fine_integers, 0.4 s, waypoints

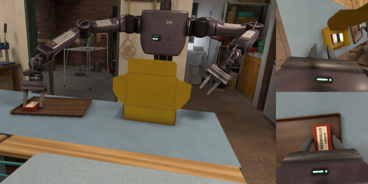R 589 -586 825, 39 9 -91, 22 -98 0, 69. L 461 253 959, 39 -57 -72, -27 -82 50, 33. Base. Camera 1494 118 1200, -95 -18 -26, -20 98 6
58910,-58560,82459,-30074,-3301,-6364,6896,46128,25274,95884,24698,-1934,6158,3349,0,0,0

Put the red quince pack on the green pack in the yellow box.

58876,-58502,82427,-30059,-3301,-6400,6446,46142,25260,95880,24687,-1931,6157,3349,-7,-1,-2
